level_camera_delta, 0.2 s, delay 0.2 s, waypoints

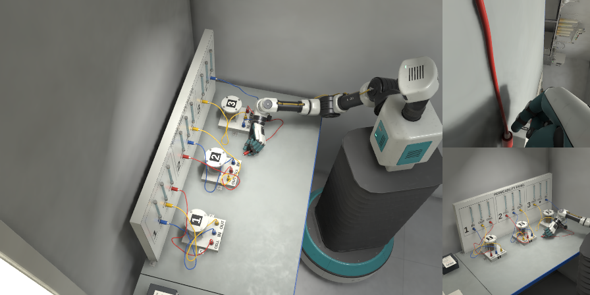R 106 1744 1077, -68 57 -45, 55 0 -83, 13, tips 15 27 124, 15 66 125, 6 44 74, -10 40 66, -22 39 59. Base. Camera 1762, -1 85 53, 100 1 0

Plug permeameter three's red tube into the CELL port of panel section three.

R500508500500500500499t500500500i500500500m500500500r500500500l500500500 B500501500
